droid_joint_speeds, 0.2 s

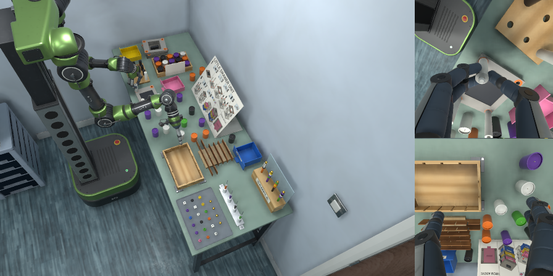R joints 14 2 111 -37 -97 -119, 457 -385 179, 0 0 -100, -9 100 0, 126, tips 0 -75 146, 12 74 147, -12 74 147. L joints -32 -16 113 -34 -78 -118, 375 105 83, -2 -1 -100, 87 49 -3, 8, tips 0 13 144, 12 -12 146, -12 -13 146. Torso joints 732. Base. Camera 140 -1304 1669, 27 46 -84, 91 -40 7

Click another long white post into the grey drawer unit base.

[0.00, 0.01, -0.01, 0.00, 0.00, 0.00, 0.00, 0.000, 0.000, 0.000, 0.000, 0.000, 0.000, 0.000, 0.000, 0.000, 0.02, 0.02, -0.07, 0.00, 0.05, 0.01, 1.00, 0.000, 0.000, 0.000, 0.000, 0.000, 0.000, 0.000, 0.000, 0.000, -0.002, 0.000, 0.000, 0.00]
